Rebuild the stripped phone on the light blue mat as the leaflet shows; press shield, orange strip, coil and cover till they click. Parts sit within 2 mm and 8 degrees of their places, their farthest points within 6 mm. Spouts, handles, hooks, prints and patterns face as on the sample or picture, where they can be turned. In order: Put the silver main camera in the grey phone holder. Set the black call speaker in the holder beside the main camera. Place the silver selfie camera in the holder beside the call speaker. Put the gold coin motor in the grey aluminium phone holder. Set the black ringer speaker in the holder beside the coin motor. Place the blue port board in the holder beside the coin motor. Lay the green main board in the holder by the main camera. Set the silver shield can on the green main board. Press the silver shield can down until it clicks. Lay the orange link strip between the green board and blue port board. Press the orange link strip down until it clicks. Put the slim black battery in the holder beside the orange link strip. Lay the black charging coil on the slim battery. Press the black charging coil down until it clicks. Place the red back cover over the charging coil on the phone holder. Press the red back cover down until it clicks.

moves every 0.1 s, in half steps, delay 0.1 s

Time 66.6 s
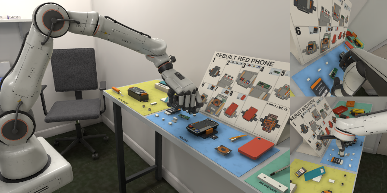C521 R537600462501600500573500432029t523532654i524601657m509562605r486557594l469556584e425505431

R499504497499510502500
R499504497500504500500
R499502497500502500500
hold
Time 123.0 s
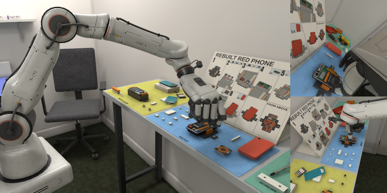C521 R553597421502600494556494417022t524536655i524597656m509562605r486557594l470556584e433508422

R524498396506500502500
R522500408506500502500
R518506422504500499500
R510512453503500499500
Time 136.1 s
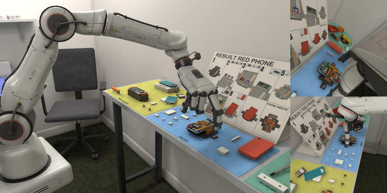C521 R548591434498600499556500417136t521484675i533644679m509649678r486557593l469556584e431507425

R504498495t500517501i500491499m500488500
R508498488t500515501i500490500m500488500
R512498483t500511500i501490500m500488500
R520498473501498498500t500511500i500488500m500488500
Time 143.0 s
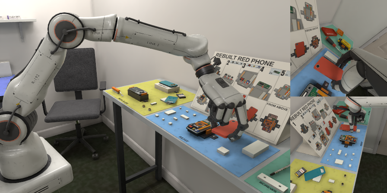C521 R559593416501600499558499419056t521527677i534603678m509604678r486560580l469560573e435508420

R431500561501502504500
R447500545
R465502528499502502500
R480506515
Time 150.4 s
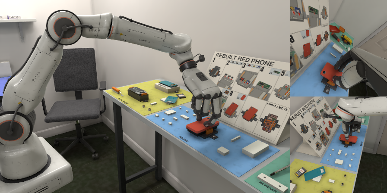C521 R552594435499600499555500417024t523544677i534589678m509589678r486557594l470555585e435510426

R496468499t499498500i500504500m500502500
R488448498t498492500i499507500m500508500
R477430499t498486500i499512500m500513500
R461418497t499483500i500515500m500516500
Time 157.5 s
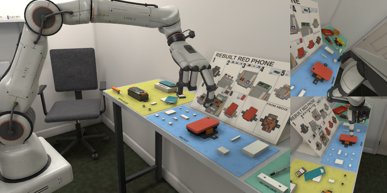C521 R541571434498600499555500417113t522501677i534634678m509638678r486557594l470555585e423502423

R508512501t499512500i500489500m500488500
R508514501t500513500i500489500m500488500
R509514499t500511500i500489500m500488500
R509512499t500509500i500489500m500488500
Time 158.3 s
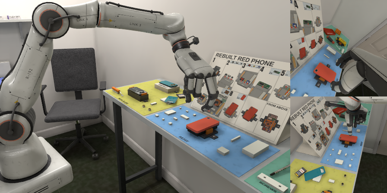C521 R546577434498600499555500417056t521527677i534603678m509606678r486557594l470555585e427505424

R508512501t500509500i500487500m500487500
R508512501t500510500i500488500m500487500
R509512499t500511500i500493500m500494500
R509512499t500510500i500496500m500494500
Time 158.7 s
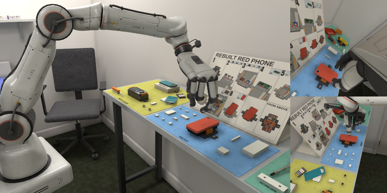C521 R548580434498600499556500417033t521538677i534590678m509592678r486557594l470555585e430506424

R508514501t500502499i500497499m500497499
R508514501t500501500i500499500m500497500
R506514500t500501500
R507512498i500501500
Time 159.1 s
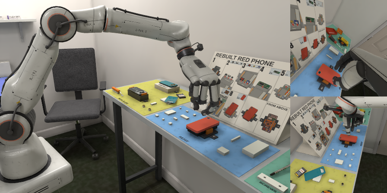C521 R550583434498600499555500417026t521542677i534589678m509589678r486557594l470555585e432508425

R507512498
R506514500t500501500
R504514501
R504514499
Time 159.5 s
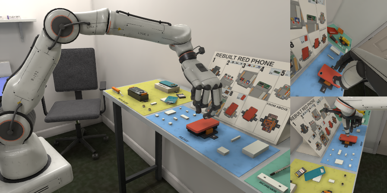C521 R552587434498600499555500417024t521544677i534589678m509589678r486557594l470555585e434509426

R503514499
R501516498
R498516499
R498514499
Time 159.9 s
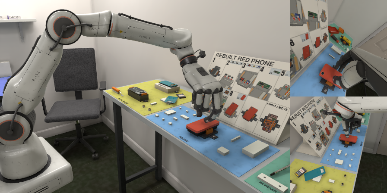C521 R552591434498600499555500417024t521544677i534589678m509589678r486557594l470555585e435509426

R498510499
R498506499
hold
R498500499
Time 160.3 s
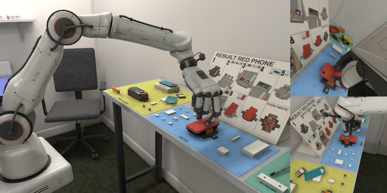C521 R553593435498600499555500417024t521544677i534589678m509589678r486557594l470555585e435510426

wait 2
R496500499
R496504499
R498506499
R498506499
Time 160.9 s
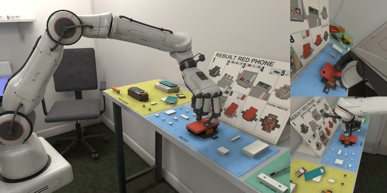C521 R552594434498600499555500417024t521544677i534589678m509589678r486557594l470555585e435510426

R498508499
R498514499
R496520499
R496524499
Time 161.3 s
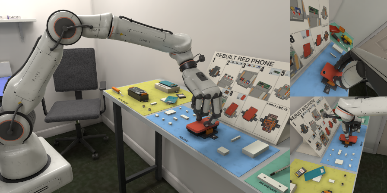C521 R553594435499600499556500417024t521543677i533589678m509589678r486557594l470555585e435510426

R496528499
R498530499
Rt501501500
Rm500501500
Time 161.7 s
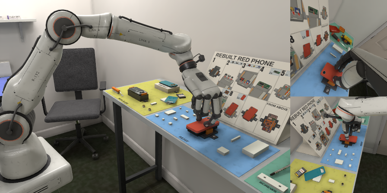C521 R553594434500600500555500417024t521543677i533588678m509589678r486557594l470555585e435510426

R496530501i501501501
Rt502501500
hold
R497534501t502501500
R497538501
hold
Ri501502501
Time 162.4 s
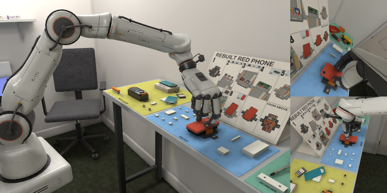C521 R553594434500600500555500417025t521543676i534588678m509589678r486557594l470555585e435510426

R497534501t502502500
R497530501
R497524501
R497516501
R498510499t502502500
R498504499t502502500
R498500499i500502500
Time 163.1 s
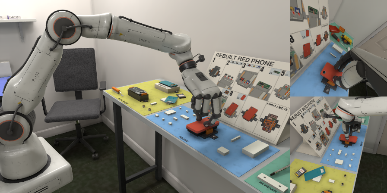C521 R552594434499600499555500417024t522544677i534589678m509589678r486557594l470555585e435510426

R498494499t501500500i500503500
R498490499t499499500
R498490499i499500500
Ri500498500
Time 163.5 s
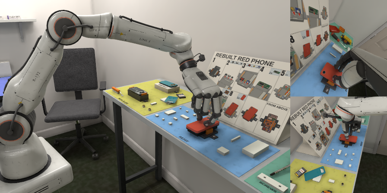C521 R552593435498600499555500417025t523545677i534591678m509589678r486557594l470555585e435510426

R498496499t499499500
hold
hold
hold
R498502499
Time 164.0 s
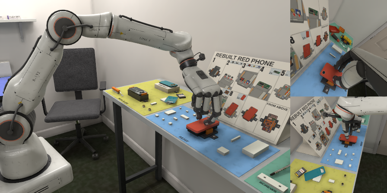C521 R552592435498600499555500417024t521544677i534589678m509589678r486557594l470555585e435510426

R498506499
R498506499
R498504499
R496504499500502500500
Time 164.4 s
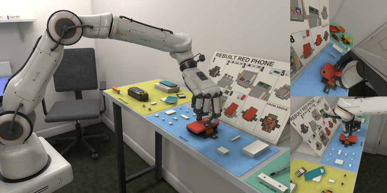C521 R553594435498600499555500417024t521544677i534589678m509589678r486557594l470555585e435510426

hold
R496502499500502500500
Ri499500500
hold
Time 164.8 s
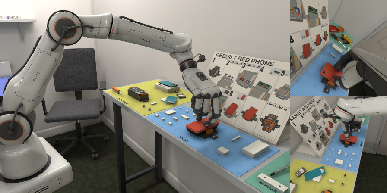C521 R552594435499600499554500416025t521544677i534589678m509589678r486557594l470555585e435510426

hold
R498506499
R498510499
R496512499
R496514499t500501500
R496516499
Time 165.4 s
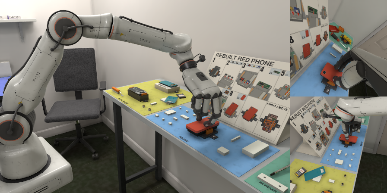C521 R553594435499600499554500416025t521543677i533589678m509589678r486557594l470555585e435510426

hold
Rt501501500i501501499
hold
hold
R498516499499498502500
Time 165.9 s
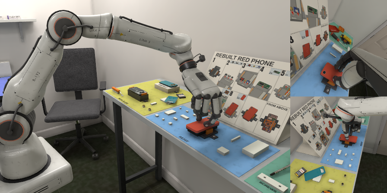C521 R552594435499600500554500416025t521544676i534589677m509589678r486557594l470555585e435510426

Rt501503500i500502501m500499500
Rt501507498i499500500m500497499r500501497l500501497
Rt501508498i499499500r500500496l501500496
Rr500500496l501501496
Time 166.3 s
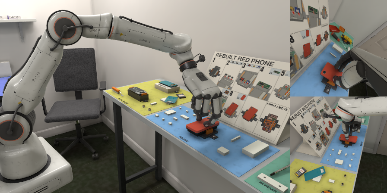C521 R553594435499600500555500417023t521545676i533590677m509588677r486557592l470556583e435510426

Rt501505499r500500496l501501496
Rr500500496
Ri500499500r500501496l500501497
R496516499r500501496l500501497
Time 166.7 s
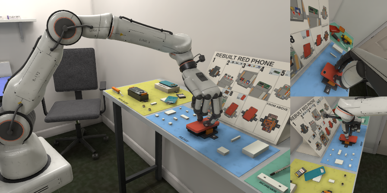C521 R553594435499600500555500417019t521548675i533590677m509587677r486557587l470557578e435510426

R496518499r499501496l500501497
R496522499t501502500r499501497l500501497
Rr499502498
Rt501501500
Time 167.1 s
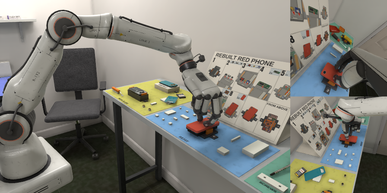C521 R553594435500600500555500417019t521548675i533589677m509587677r486558583l469558575e435510426

Rl501500501
Rr500500501
Rl501499502
Ri500500501m500501500r500500501
Rr500500501
R496514499
R496508499t501501500
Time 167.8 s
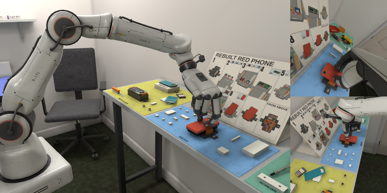C521 R553594435500600500555500417019t521547676i533588677m509587677r486559584l470558576e435510426

R496502499r500500501l500500501
R494496498499500502500t500499500i500502500r500500502l500499502
R496490499t500495501i501501500m500502501r500498510l501498508
R498486499r500498509
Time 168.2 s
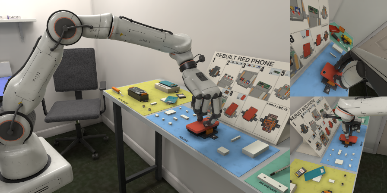C521 R552594434499600499555500417021t522547676i533590678m509588677r486558587l469556579e435510426

R498490499t500497501
Rl500500502
hold
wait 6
R498484499
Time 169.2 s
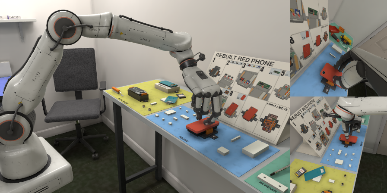C521 R552593435499600499555500417024t521544677i534589678m509589678r486557594l470556585e435510426

R496468499t500497500i500503500m500503500
R490446499t500491500i500508500m500509500
R478428497t500486500i500514500m500514500
R459418497t500483500i500516500m500517500
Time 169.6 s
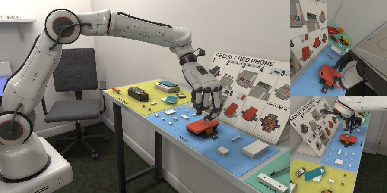C521 R551584434499600499555500417035t521538677i534595678m509595678r486557594l470556585e432507425

R446422497t500482500i500517500m500517500
R446434497t500482500i500517500m500517500
R457450496t500482500i500518500m500517500
R469466498t500482500i500518500m500518500
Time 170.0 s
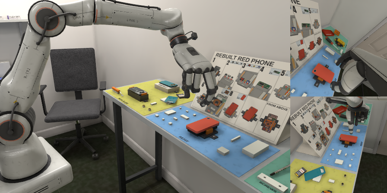C521 R541569434500600499555500417079t521516677i534617678m509617678r486557594l470556585e421502422

R482480498t500482500i499516500m500518500
R490492499t500485500i499513500m500517500
Rt501487500i499512501m500517500
Rt500488498i500508501m500512500
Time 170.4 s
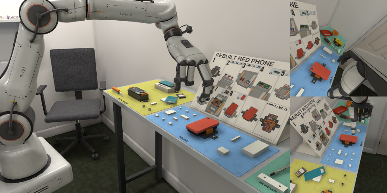C521 R537565433499600499555500417123t521495677i533637678m509639678r486557594l470556585e419501422

Ri500504500
Ri500505499
hold
Rt500499500
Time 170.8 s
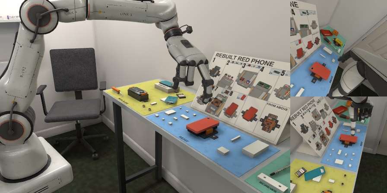C521 R537565433499600499555500417136t521485675i533645678m509649678r486557594l470556585e420501422

R498498499
hold
Ri500501500
hold
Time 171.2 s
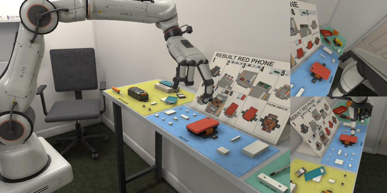C521 R537565433499600499555500417136t521484675i533648677m509649678r486557594l470556585e420501422

hold
hold
hold
hold
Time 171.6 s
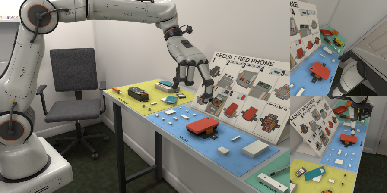C521 R537565433499600499555500417136t521484675i533649677m509649678r486557594l470556585e420501422

hold
hold
hold
hold
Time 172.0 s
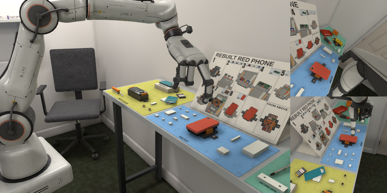C521 R537565433499600499555500417136t521484675i533649677m509649678r486557594l470556585e420501422

hold
hold
hold
hold
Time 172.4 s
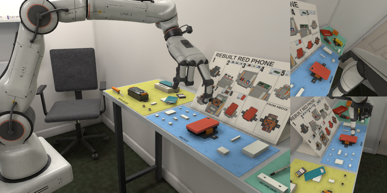C521 R537565433499600499555500417136t521484675i533649677m509649678r486557594l470556585e420501422

done
